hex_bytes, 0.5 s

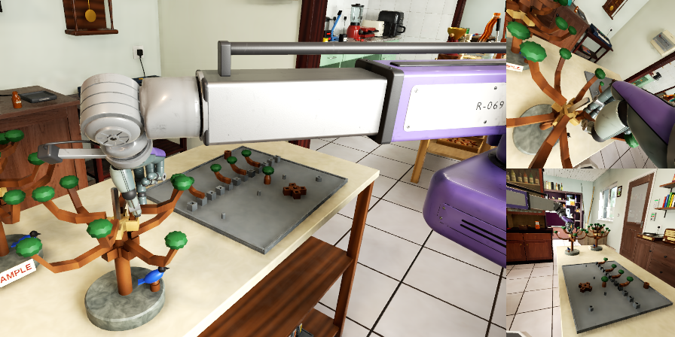R -174 327 542, 8 99 6, -19 -4 98, 7, tips 15 37 122, 23 60 122, 7 59 122, -8 29 64, -17 31 57. Base. Camera 531, 2 42 91, 100 -5 0

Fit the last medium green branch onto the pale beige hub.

80C7FE88A7FC7FE7E4FFF800800800800800800800800800800800800800800800800800800
